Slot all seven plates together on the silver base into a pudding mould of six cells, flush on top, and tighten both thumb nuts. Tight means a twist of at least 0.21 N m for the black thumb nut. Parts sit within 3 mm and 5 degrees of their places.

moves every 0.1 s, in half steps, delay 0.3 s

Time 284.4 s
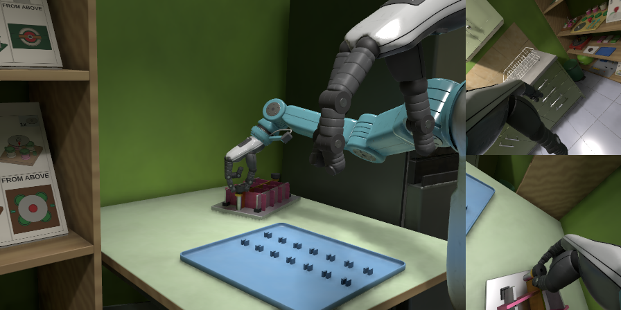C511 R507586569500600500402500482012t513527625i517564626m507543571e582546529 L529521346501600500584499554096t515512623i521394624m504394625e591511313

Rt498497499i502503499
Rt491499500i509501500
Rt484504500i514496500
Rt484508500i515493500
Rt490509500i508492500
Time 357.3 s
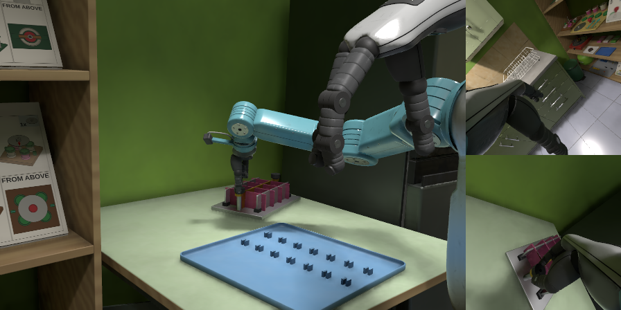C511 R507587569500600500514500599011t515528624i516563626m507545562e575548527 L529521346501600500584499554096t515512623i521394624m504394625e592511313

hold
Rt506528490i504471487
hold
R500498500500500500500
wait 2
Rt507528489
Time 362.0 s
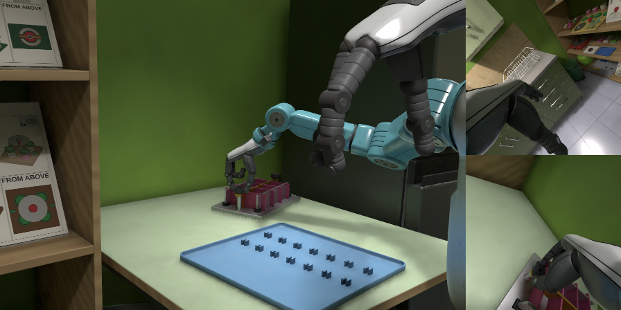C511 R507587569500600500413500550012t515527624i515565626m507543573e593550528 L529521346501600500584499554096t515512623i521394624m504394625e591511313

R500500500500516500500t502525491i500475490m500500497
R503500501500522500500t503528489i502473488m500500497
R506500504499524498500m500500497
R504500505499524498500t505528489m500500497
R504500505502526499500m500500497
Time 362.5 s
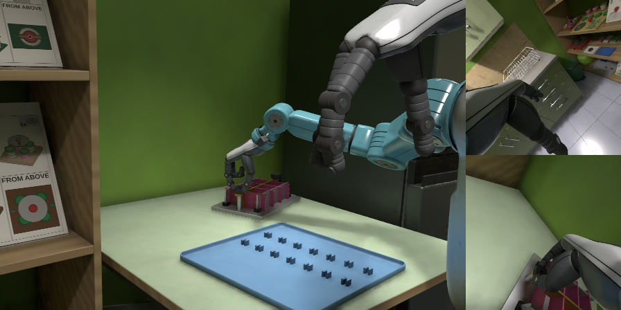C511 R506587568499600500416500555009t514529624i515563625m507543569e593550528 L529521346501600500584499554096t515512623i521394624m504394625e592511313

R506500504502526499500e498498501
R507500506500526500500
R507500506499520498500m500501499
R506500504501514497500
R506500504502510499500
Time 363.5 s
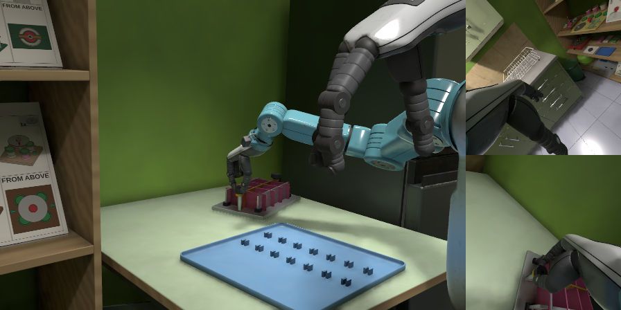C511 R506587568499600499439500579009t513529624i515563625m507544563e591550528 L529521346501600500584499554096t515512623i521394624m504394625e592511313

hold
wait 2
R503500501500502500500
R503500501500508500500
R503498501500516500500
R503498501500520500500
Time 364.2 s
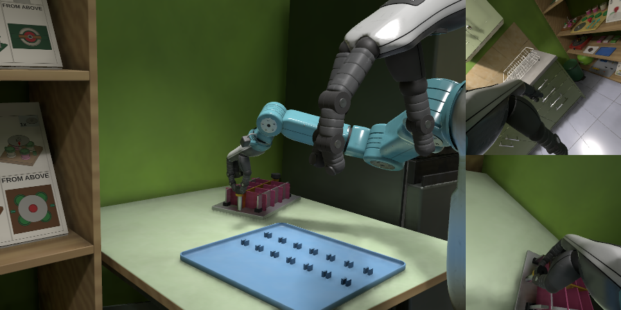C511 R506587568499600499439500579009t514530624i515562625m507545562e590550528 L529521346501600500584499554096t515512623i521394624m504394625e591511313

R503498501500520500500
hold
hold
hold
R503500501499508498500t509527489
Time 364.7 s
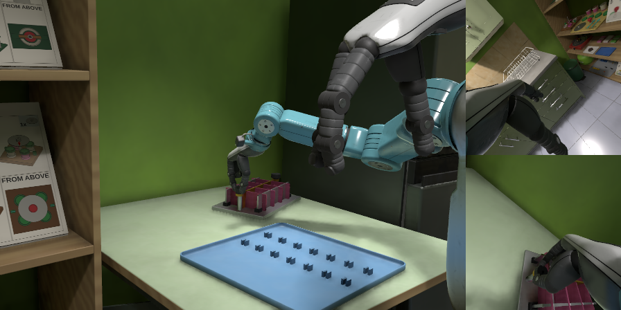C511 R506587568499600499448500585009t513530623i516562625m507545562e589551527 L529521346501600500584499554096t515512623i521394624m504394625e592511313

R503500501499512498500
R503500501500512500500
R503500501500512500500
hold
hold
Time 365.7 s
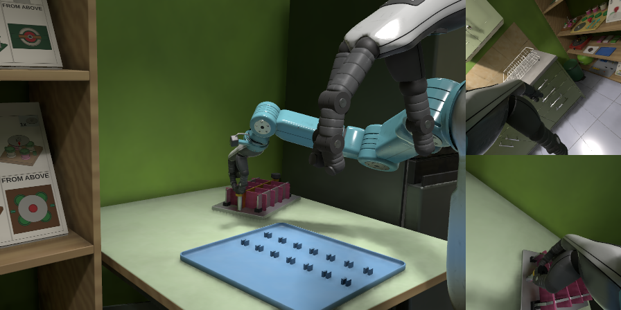C511 R506587568498600499457500590009t513530623i516562625m507545562e587551527 L529521346501600500584499554096t515512623i521394624m504394625e592511313

Rt501498500i500502500
Rt501494500i500505500m500499502
Rt501489500i499512499m500499506
Rt501491501i499511500
Ri499506500m499500506
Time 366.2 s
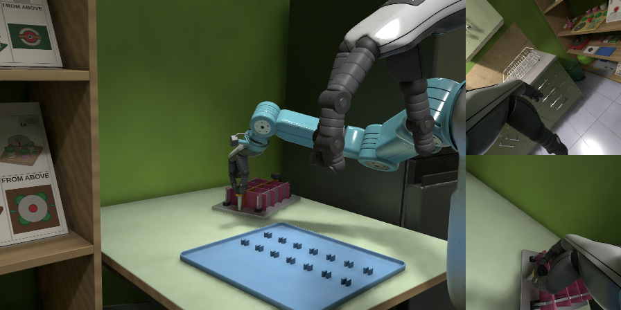C511 R506587568499600499458500591013t513527624i516566625m507545562e587551527 L529521346501600500584499554096t515512623i521394624m504394625e591511313

Rm499500506
hold
R500498500m500499504
R500492500
R499484498
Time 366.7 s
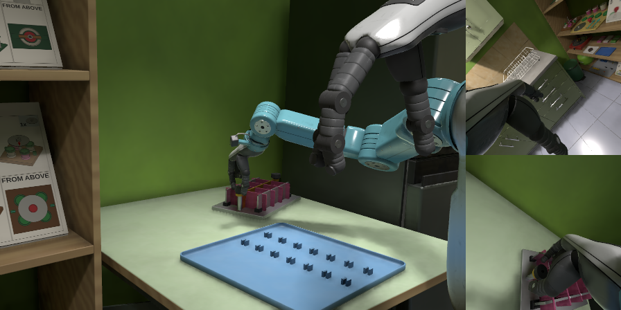C511 R506587568499600499458500591029t514517625i515577625m506544572e587551527 L529521346501600500584499554096t515512623i521394624m504394625e592511313

R500472496
R505458491
R511448480
R517444469e511484506
R521440463
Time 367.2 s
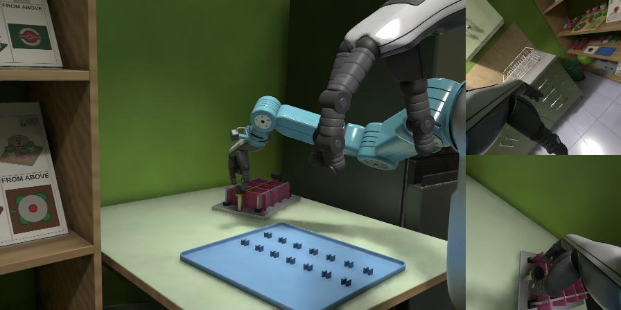C511 R506583568499600499458500591028t515517625i515577625m506543574e587550528 L529521346501600500584499554096t515512623i521394624m504394625e592511313

R522438460
R522440460
R520446461499500498500
R517460469
R511474480
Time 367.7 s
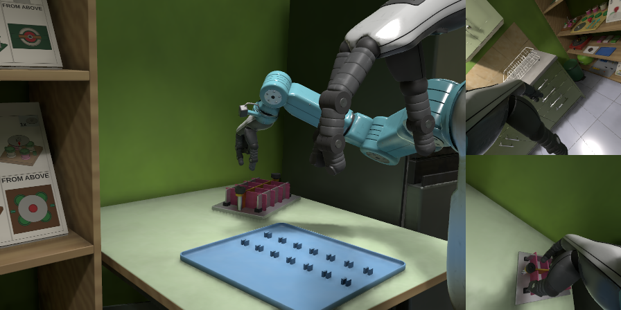C511 R511566559498600499458500591028t515517625i515577625m506543574e589547529 L529521346501600500584499554096t515512623i521394624m504394625e591511313

R505486491
hold
hold
hold
hold
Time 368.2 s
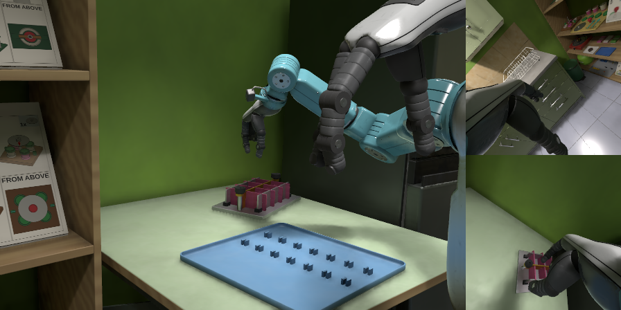C511 R514558553499600499458500591028t515517625i515577625m506543574e589545529 L529521346501600500584499554096t515512623i521394624m504394625e591511313

hold
hold
hold
hold
hold
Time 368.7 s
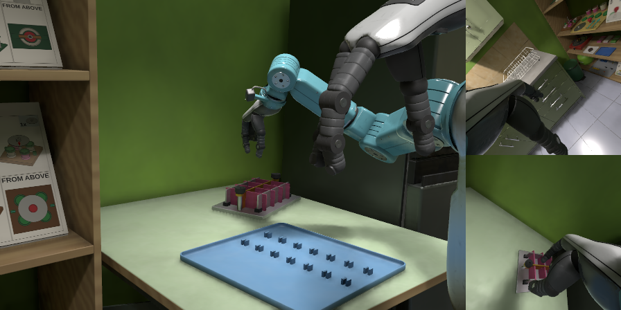C511 R514558553499600499458501591028t515517625i515577625m506543574e589545529 L529521346501600500584499554096t515512623i521394624m504394625e591511313

hold
hold
hold
hold
hold
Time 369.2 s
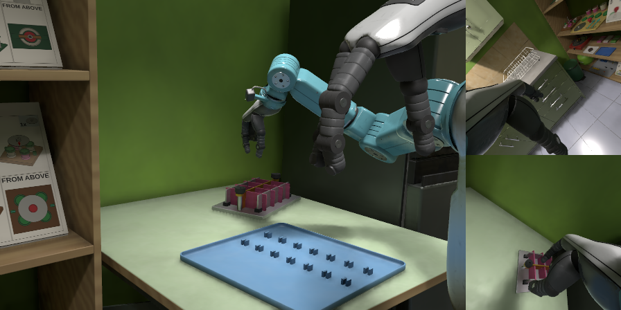C511 R514558553499600499458501591028t515517625i515577625m506543574e589545529 L529521346501600500584499554096t515512623i521394624m504394625e591511313

done
